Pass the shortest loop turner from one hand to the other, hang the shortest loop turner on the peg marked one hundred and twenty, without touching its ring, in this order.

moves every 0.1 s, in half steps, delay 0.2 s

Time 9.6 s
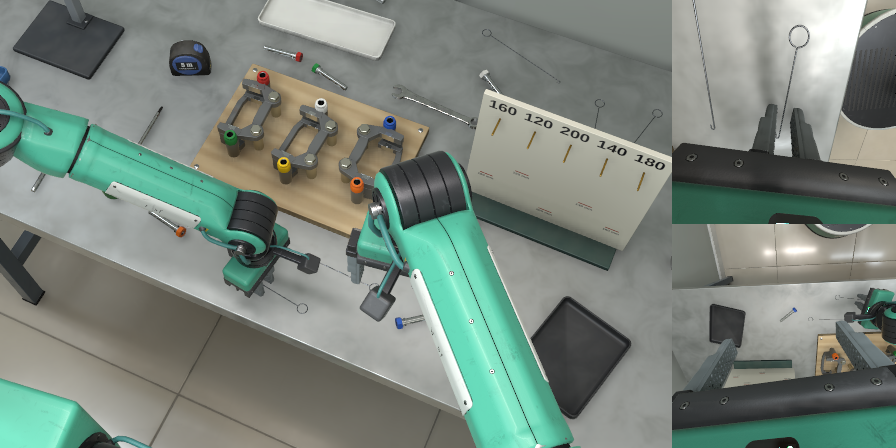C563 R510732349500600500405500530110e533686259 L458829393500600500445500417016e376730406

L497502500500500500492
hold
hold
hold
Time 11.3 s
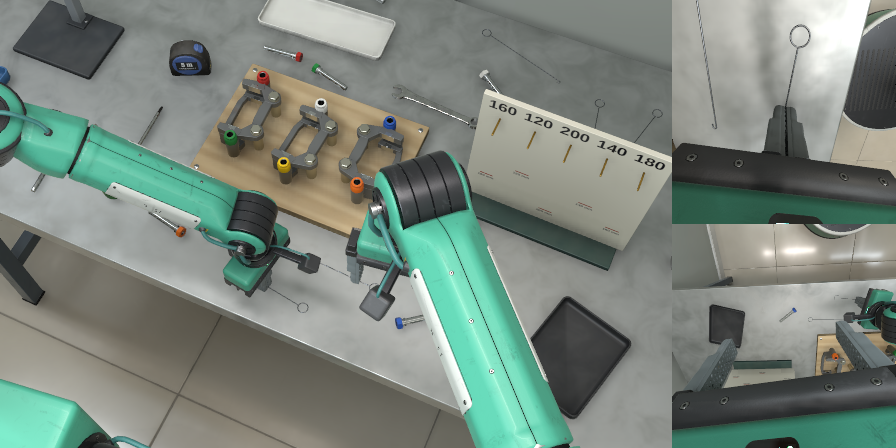C563 R509732349498600500405498531106e533686259 L458829393500600501445501417000e377730406

R492520509493526529474 L503458497495500493500
R492520512495526530500 L504460495489502488500
R492520512495526530500 L508460494485502481500
R494520513493526529500 L512460495482502478500
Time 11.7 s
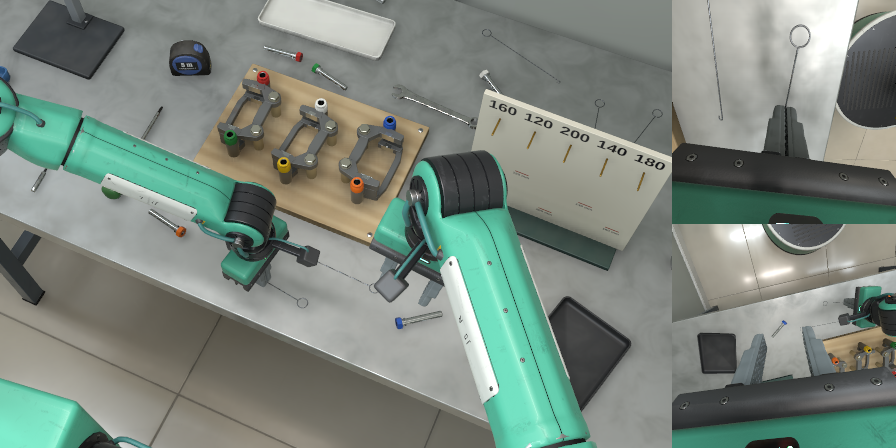C563 R509736351479598497413483547040e535690261 L458823393502600499445500417001e374726407

R494520513493526529500 L514460493480502477500
R494520513493526529500 L517462493480504477500
R492520512493526529500 L517462493481502476500
R494518513493526529500 L519460493481502476500
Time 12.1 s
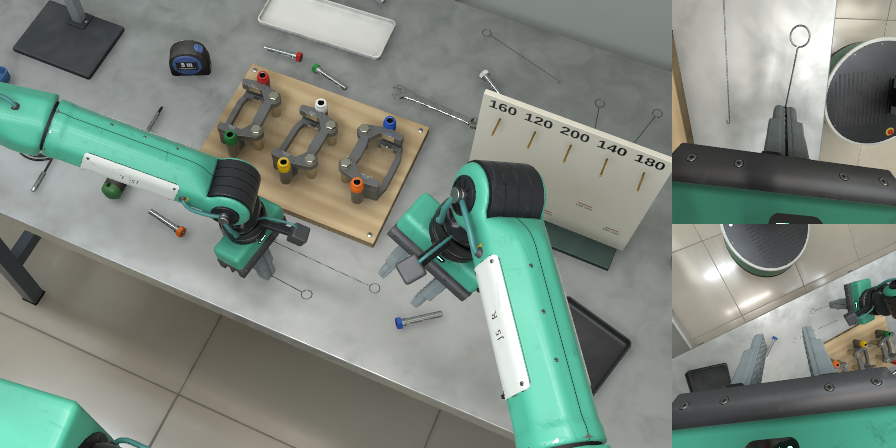C563 R508741354455590499432467565040e538697262 L462814392518597485443498418000e364728412

R494518513492526530500 L519460493480502477500
R495516514492526530500 L521462494480504477500
R494516516493526529500 L522462493481504476500
R494516516493526529500 L522464493481502476500
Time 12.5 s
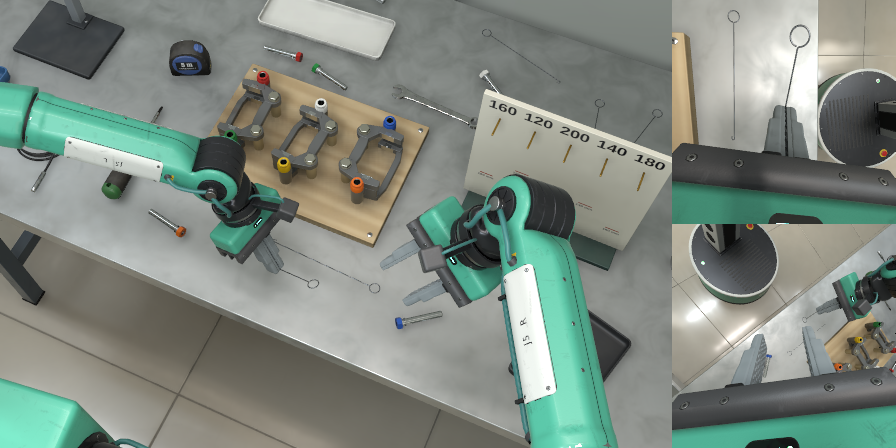C563 R507745357440580503450460577040e539702262 L466807391532591473441497419000e358731414

R494516516493528529500 L522462493481502476500
R495516514493528529500 L524462494480502477500
R494516516495526530500 L527464494479502476500
R495516517495526530500 L527464494480504474500
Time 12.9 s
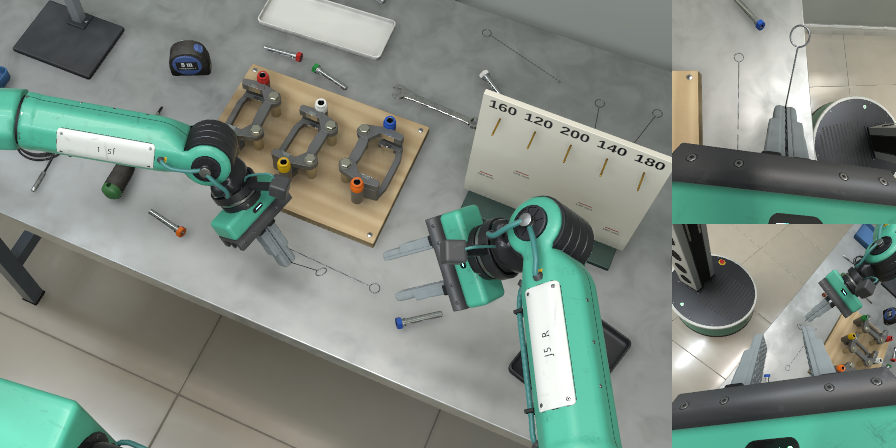C563 R507749362424564513479456587040e541713261 L471798390547578459438496421000e353741415

R494516519493526529500 L527464494481504476500
R493514517493526529500 L527462494481502476500
R493512517493526529500 L525462493480502477500
R494512519493526529500 L527464494480502477500
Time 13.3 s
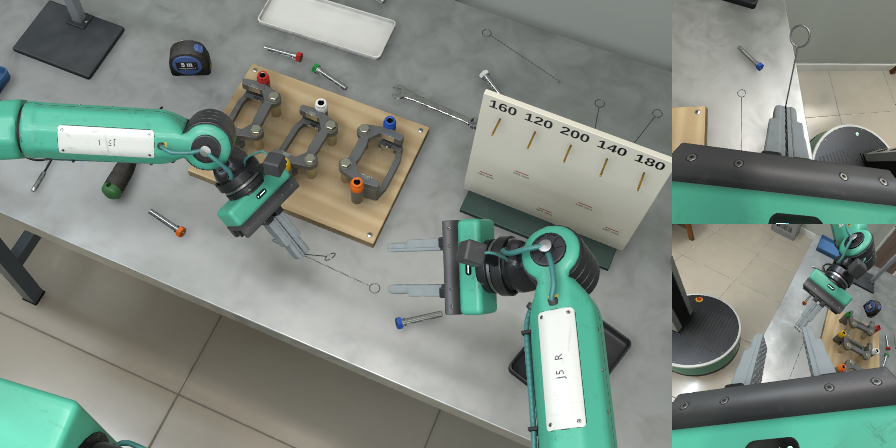C563 R506753366416547526505459591040e541722259 L477791389558563448436496424000e352750413

R494512519493526529500 L527464494481502476500
R493512520493528529500 L525466496481502476500
R490510520492528530500 L527464497481502476500
R490508520492526530500 L527464494480504474500
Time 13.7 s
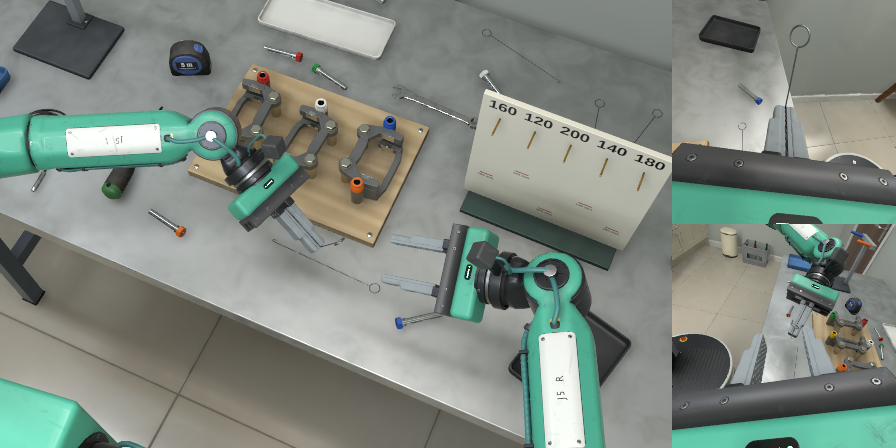C563 R505756371414530540530468590040e540734256 L483784388566544439434496425000e354760409

R487506521493526529500 L525464496480502474500
R486504522493526529500e489536488 L525466496480502477500
R484500524495526530500e489534488 L525464496480502477500
R484498524495526527500 L525464496481502476500
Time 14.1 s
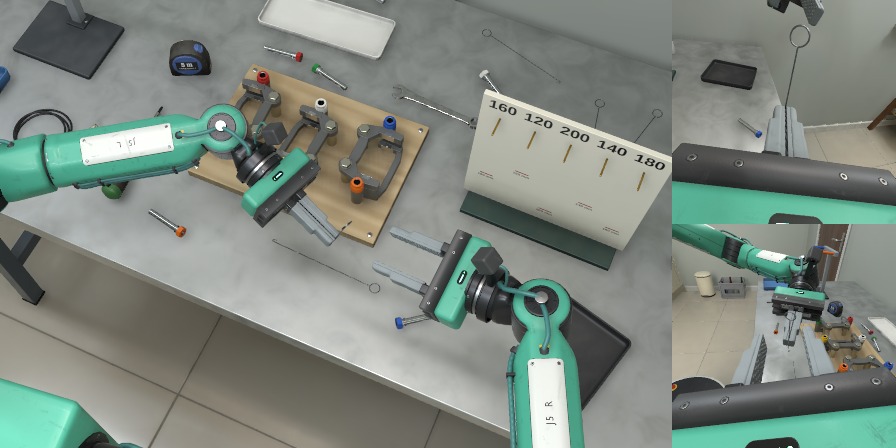C563 R503759376418515555553482583040e537744253 L489776388571523433432498427000e359768403

R487496518494524524500 L518472497483502480500
R491494511496518520500 L511478496488502484500
R495496503498510511500 L504488498492500491500
hold
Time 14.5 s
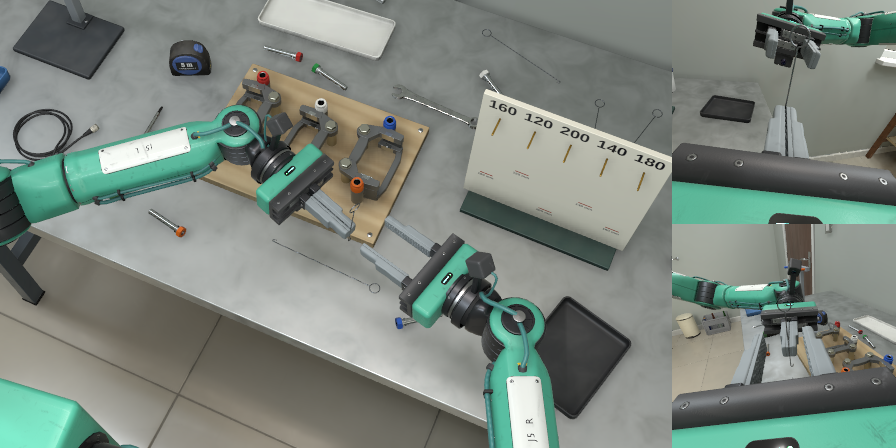C563 R501759380426503567567495574040e535749251 L494771387571505430430499429000e365773399

hold
R497498497500500500500 L497496497
hold
hold
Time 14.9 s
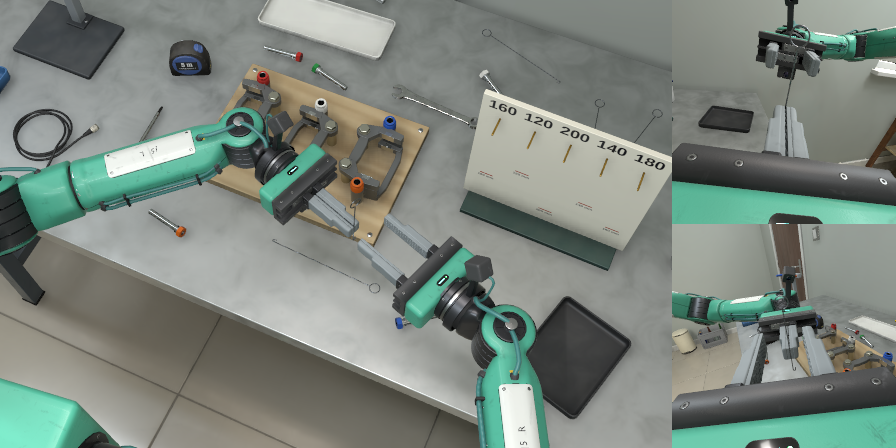C563 R501759381429500570570500571040e534751250 L495770387571500430430499429000e366774397

R494496498
R493494496
R494494495 L497496497
hold
L497498497
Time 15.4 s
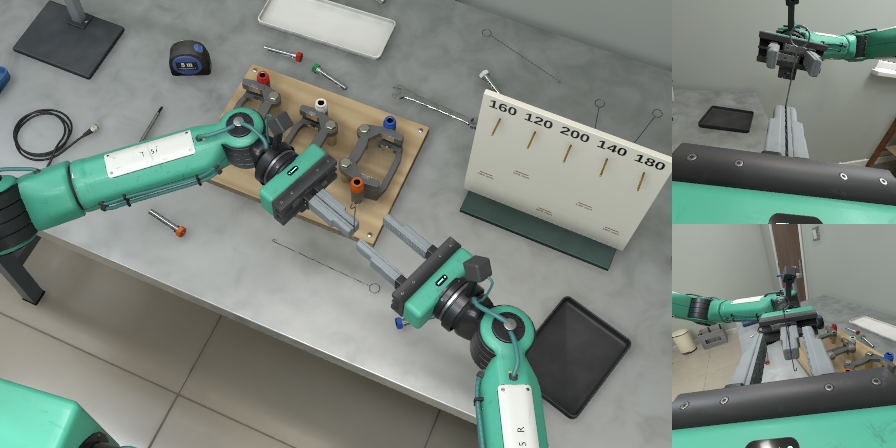C563 R500758381429500570570500571040e534751249 L495770387571500430430499429000e366774397

hold
R494498500500500500476
R489502506
R483504517
R473508527
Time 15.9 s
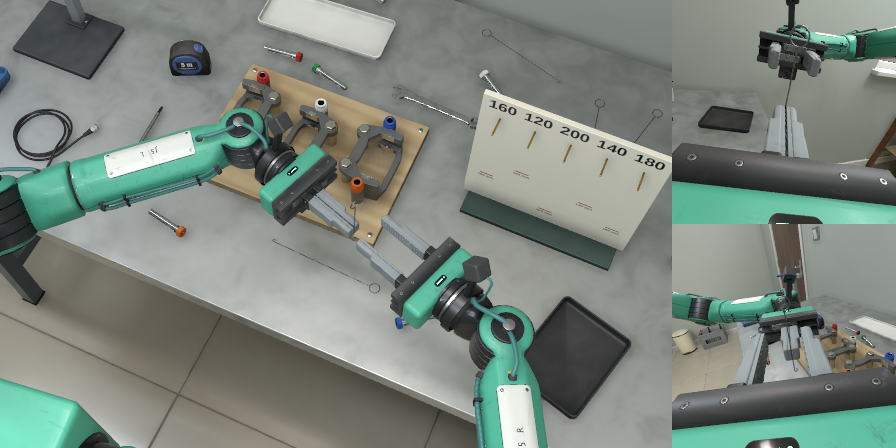C563 R500758381429500570570500571026e534751249 L495770387571500430430499429000e366774397

R469508532500500500492
R473504524
R482500514
R490498505
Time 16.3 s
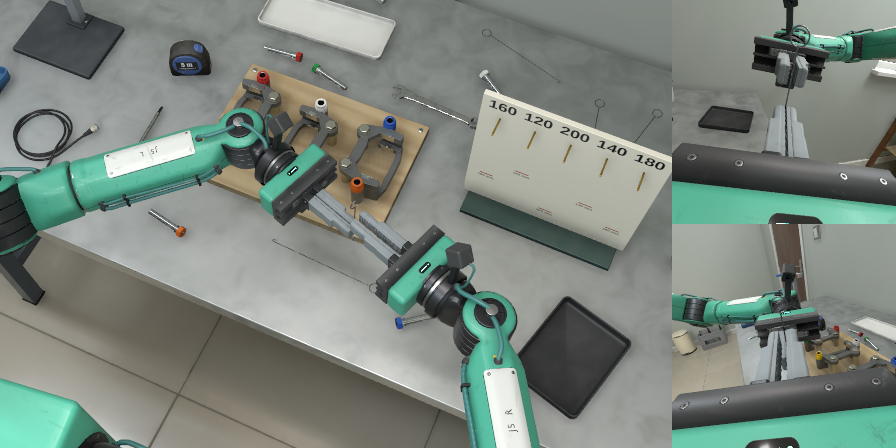C563 R495760388429500570570500571007e536753256 L495770387571500430430499429000e366774397

hold
hold
R497498497499500502497
hold
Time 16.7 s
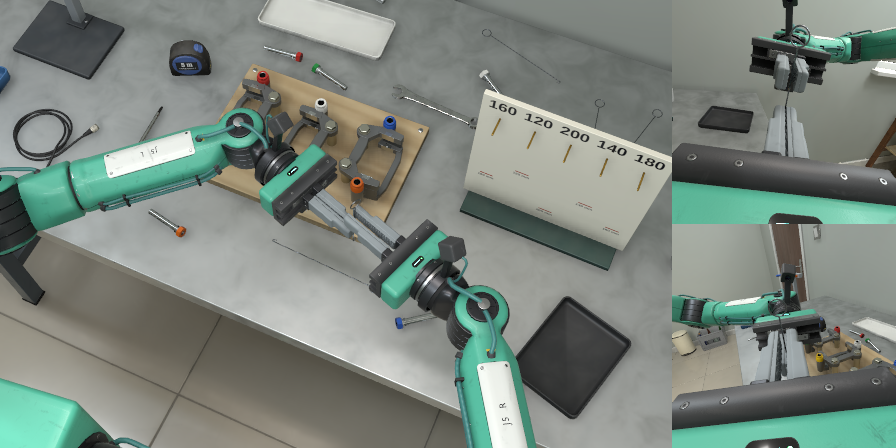C563 R494760389429500570570500571007e536754257 L495770387571500430430499429000e366774397

hold
hold
L498496499500500500514
hold
hold
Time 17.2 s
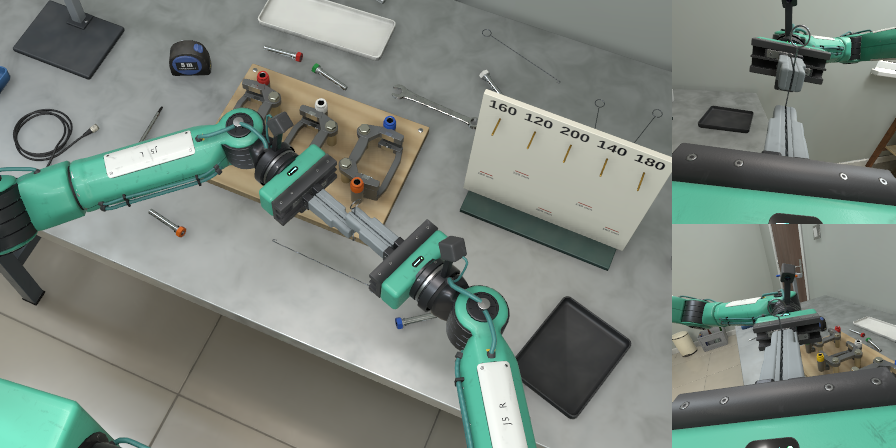C563 R494760389429500570570501571001e536754257 L495770387571500430430499429000e366774397

hold
R501498498501504498500 L492498503501500498536
R513502503501512498500 L477498517
R529508510498522499500 L457498537
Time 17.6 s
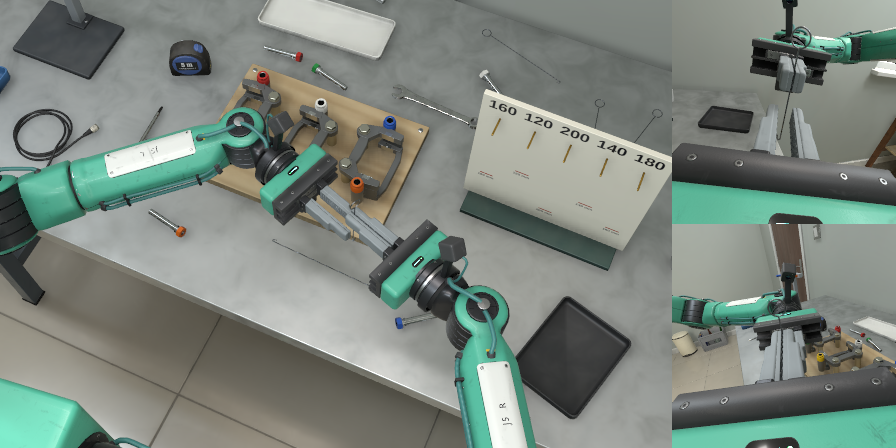C563 R494760389429500570570501571001e536754257 L495769387571500430430499429024e366774397

R548514515498530499500 L437498559
R559518518500534500500e490512484 L431498567
R565520517500538500500 L441498555
R565520517500538500500 L462498534
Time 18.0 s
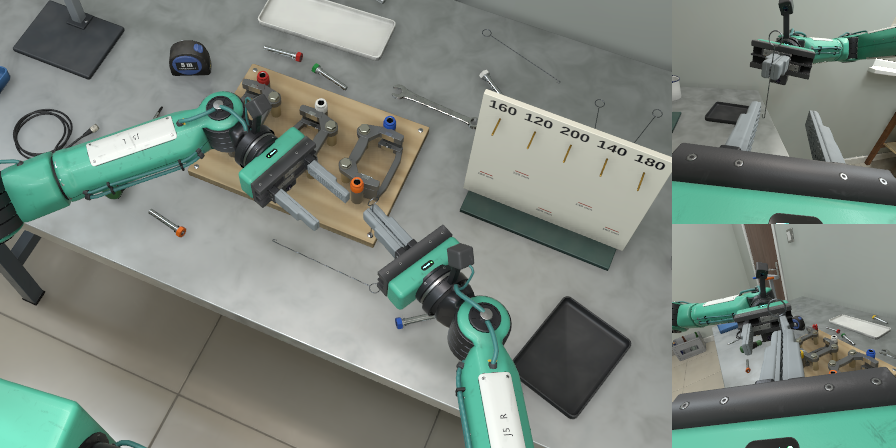C563 R502763391442501581581501558001e535754254 L486769396571500430430500429050e360774400

R566520516501538498500 L482498514
R568520517501538498500 L493498502
R568520517500538500500
R565520517500536500500
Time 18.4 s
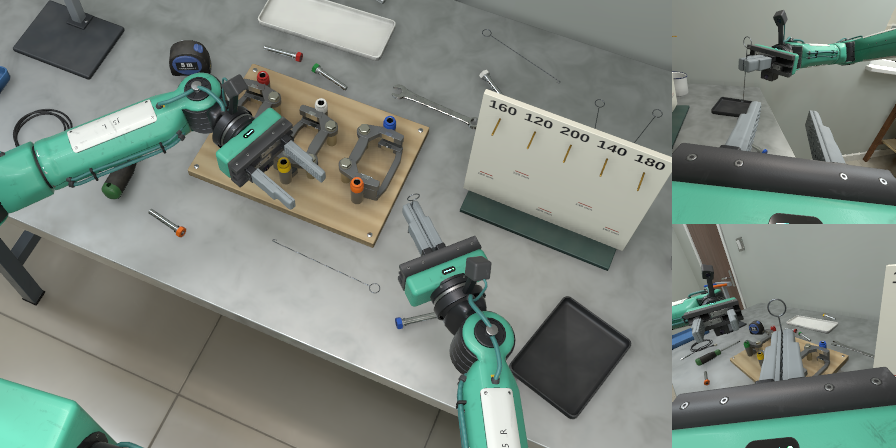C563 R518768396469500595595500531001e531761251 L479769403571500430430500429050e354774402

R563518516498536499500
R566518516498538499500
R566518516501538498500
R565518517501538498500
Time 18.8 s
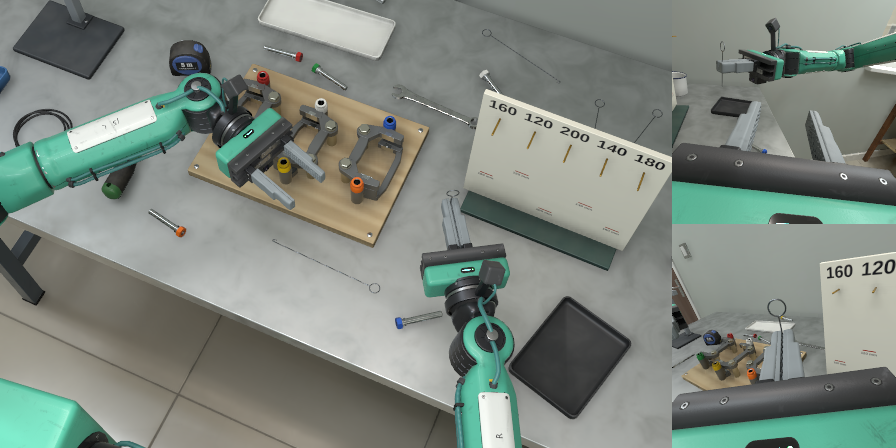C563 R530772399492501600600500508001e529766251 L479770403571500430430500429050e354774402

R566516518500538500500
R565516520500538500500
R561514524500538500500
R554512526498536499500e484548555
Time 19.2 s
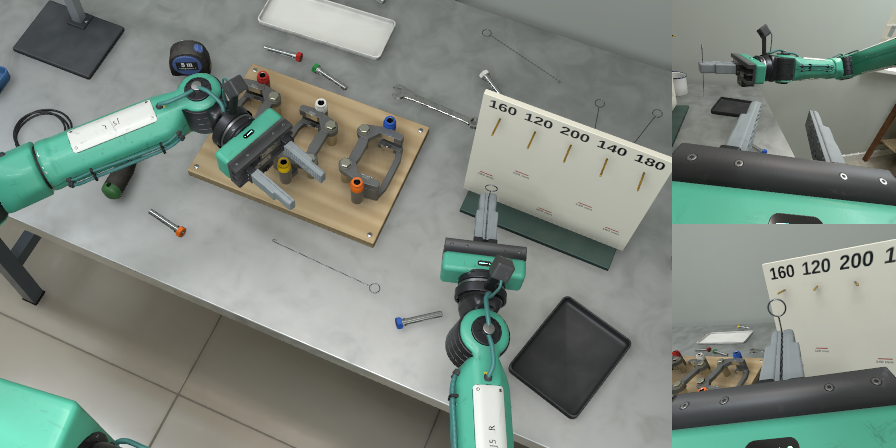C563 R546777404522500598598500478001e526776258 L479770403571500430430500429050e354774402

R538504523498532499500e483542552
R521500516500524500500e484532542
R508496507e492516525
R500498500500504500500e498508511
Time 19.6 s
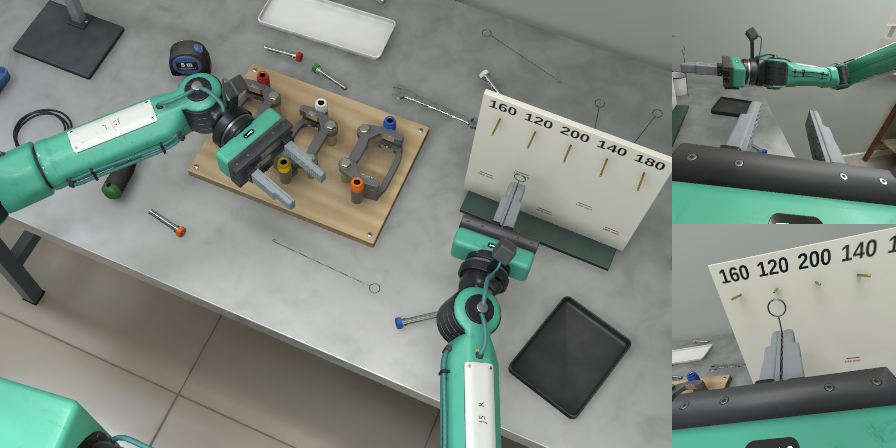C563 R555779409542501591591500458001e523783265 L479770403571500430430500429050e354774402

Re500502506
hold
hold
hold
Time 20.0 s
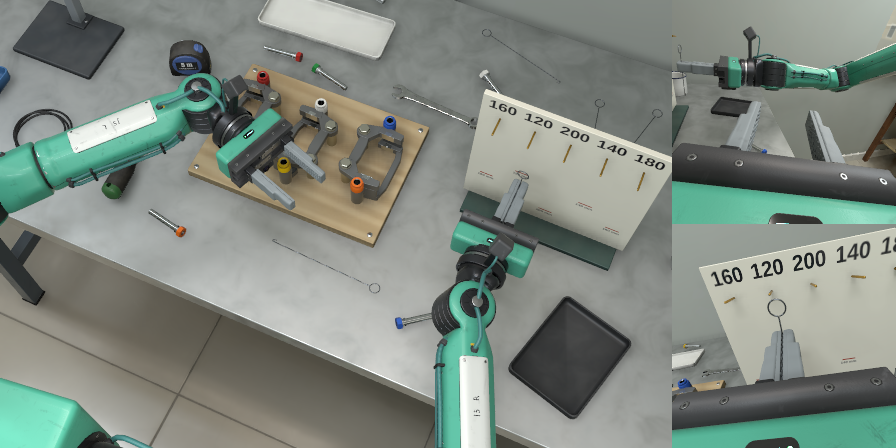C563 R556779410545501589589500455001e522785268 L479769403571500430430500429050e354774402

L497498500
hold
hold
R500494516501500498500
R502490531
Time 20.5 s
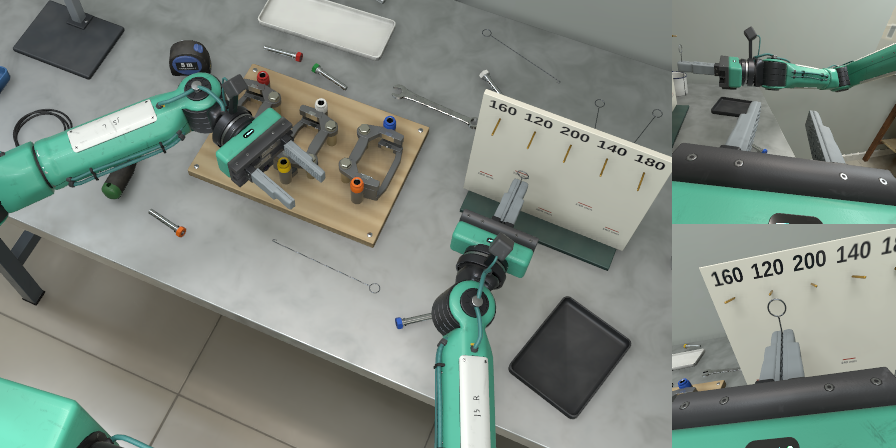C563 R556779410545501589589500455001e522785268 L479770403571500430430500429050e354774402

R504490538
R507494538
R508496531 L497498497
R510498525
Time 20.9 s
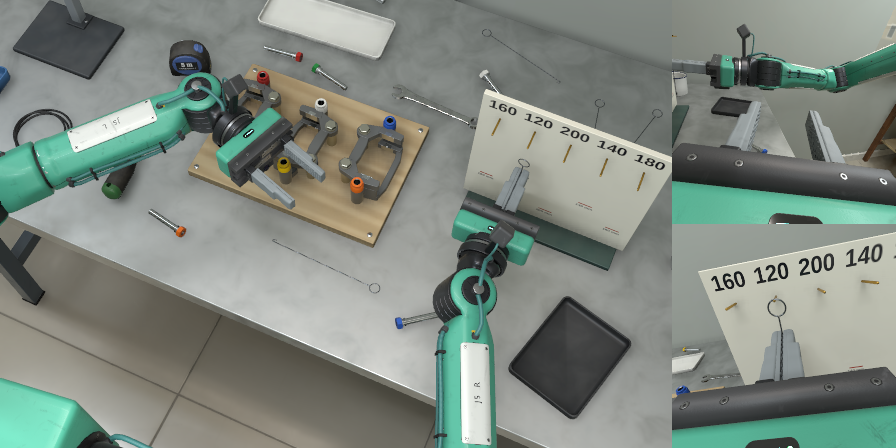C563 R557778415545500589589500455001e523786273 L479770403571500430430500429050e354774402

R510500522
R509504524
R508504521
R505504515
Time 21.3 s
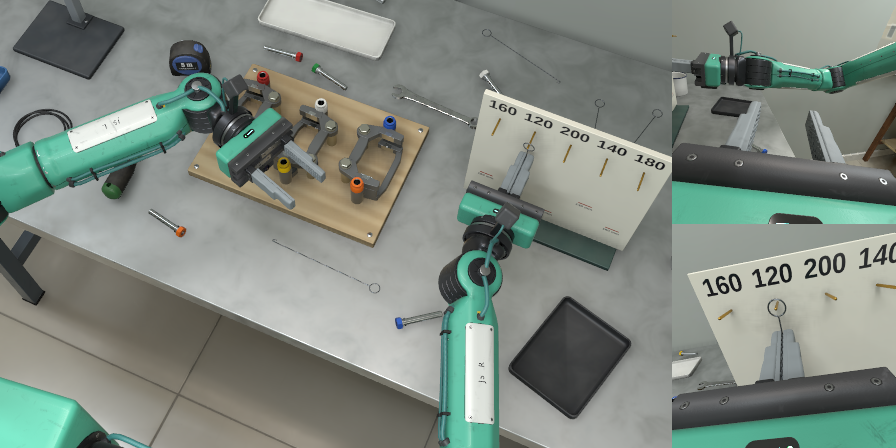C563 R559778421545500589589500455001e523786280 L479770403571500430430500429050e354774402

R503502508
R500502503
hold
hold
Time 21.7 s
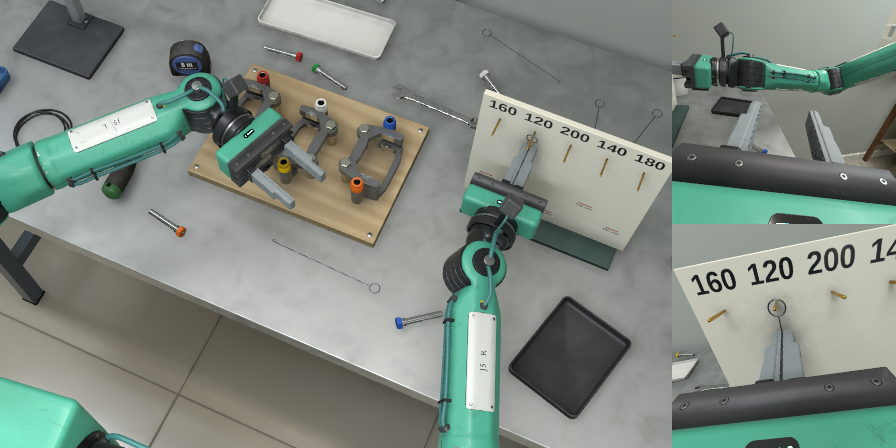C563 R561780425545500589589500455001e522787284 L479770403571500430430500429050e354774402

hold
R498496499503498500515
hold
R497498497500500500500
hold
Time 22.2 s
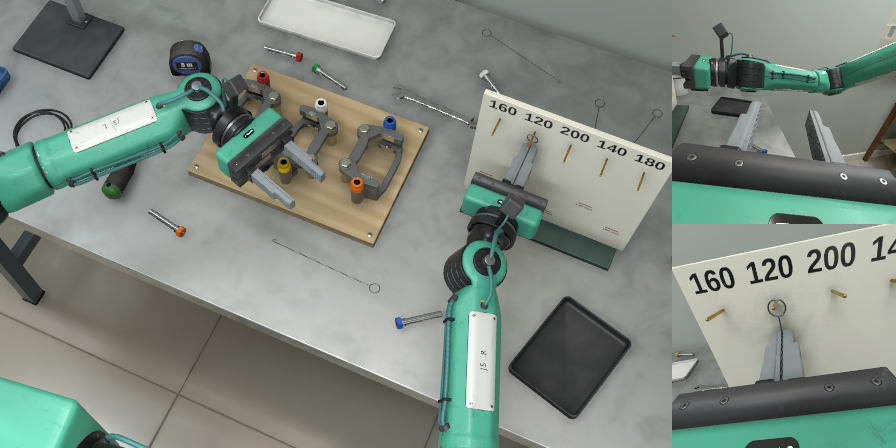C563 R561780426544500590590500456006e522787284 L479770403571500430430500429050e354774402

R494498492500500500534
R486498480
R476496460
R468494440
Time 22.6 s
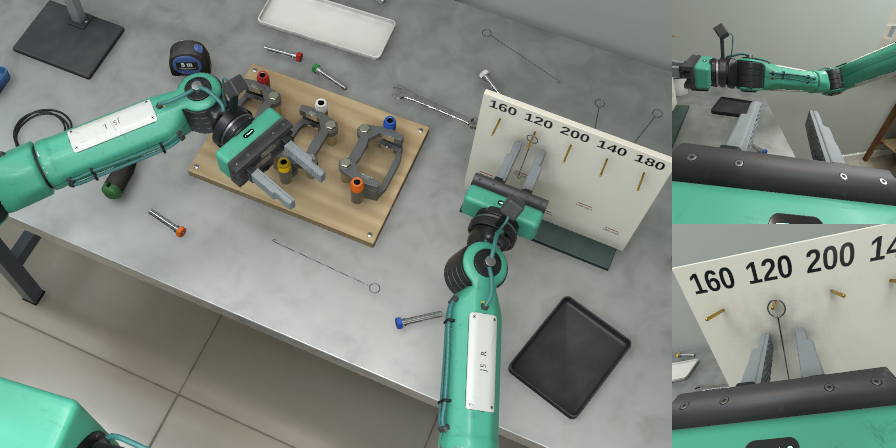C563 R561780425544500590590500456036e522787283 L479770403571500430430500429050e354774402

R463496427
R460498425
R465498437
R473498452e486506458
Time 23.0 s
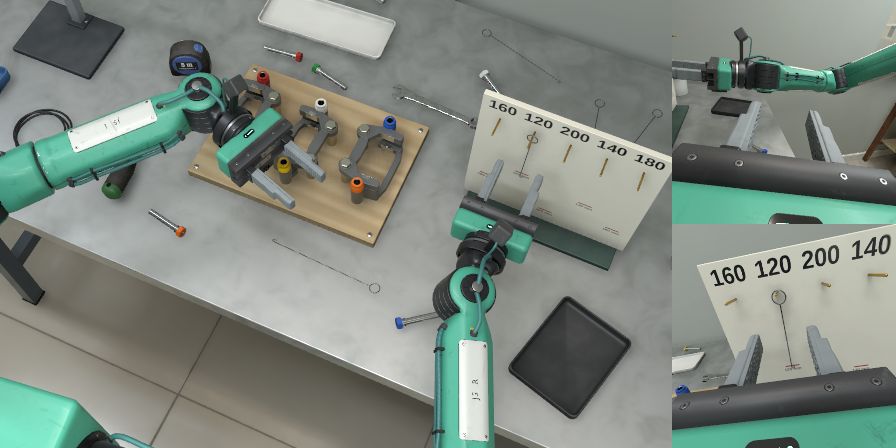C563 R555780414544500590590500456049e522787272 L479770403571500430430500429050e354774402

R483496471e489506477
R492498488
hold
hold
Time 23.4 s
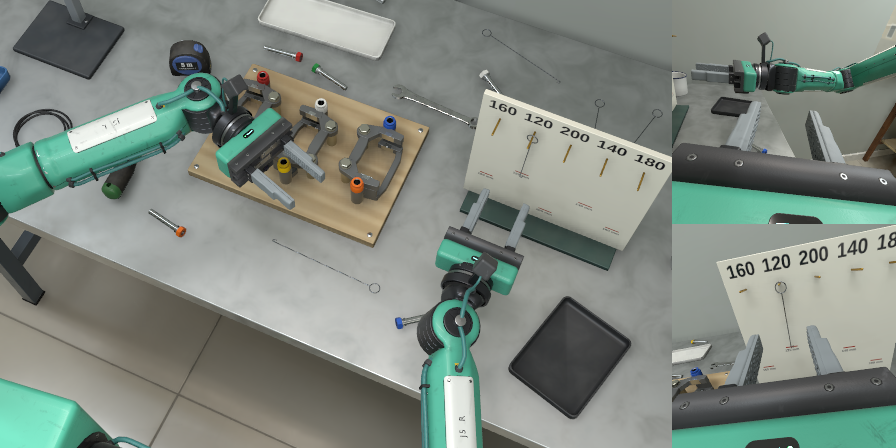C563 R550780403544500590590500456049e519787261 L479770403571500430430500429050e354774402

hold
hold
hold
hold
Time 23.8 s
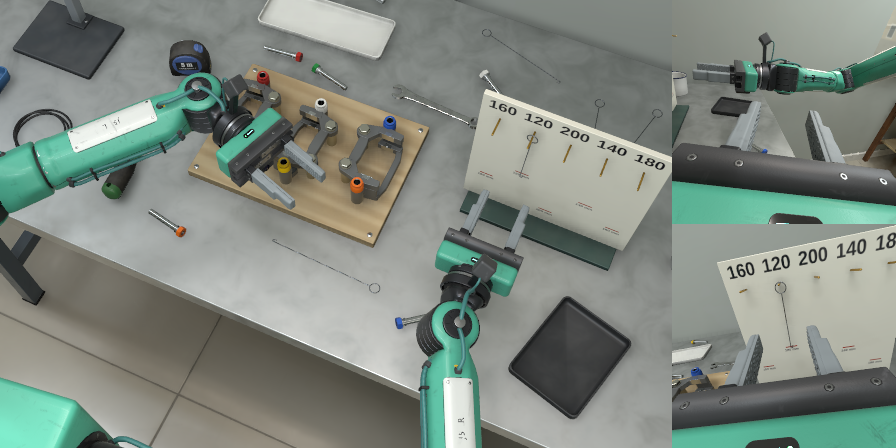C563 R550780403544499590590500456049e519787261 L479770403571500430430500429050e354774402

R497498497
hold
hold
hold
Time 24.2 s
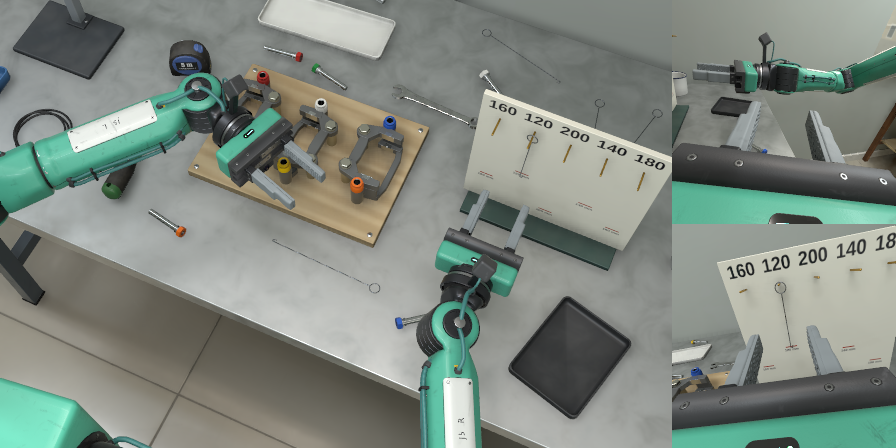C563 R550780403544500590590500456049e519787261 L479770403571500430430500429050e354774402

hold
hold
hold
hold
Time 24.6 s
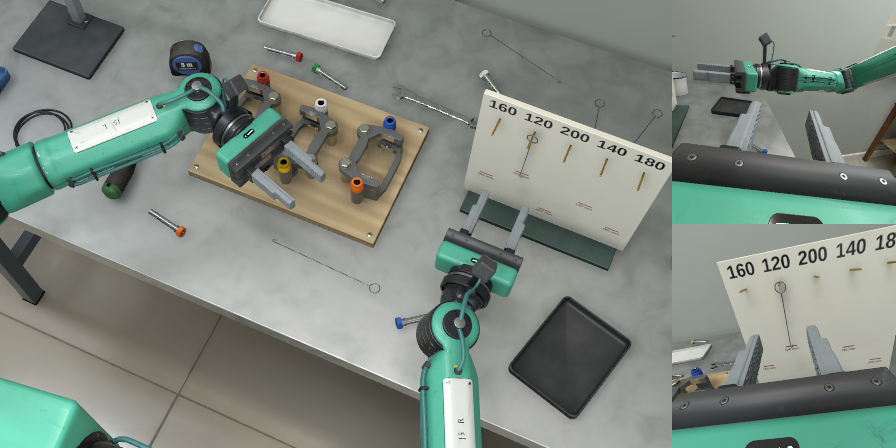C563 R550780403544499590590500456049e519787261 L479770403571500430430500429050e354774402

done
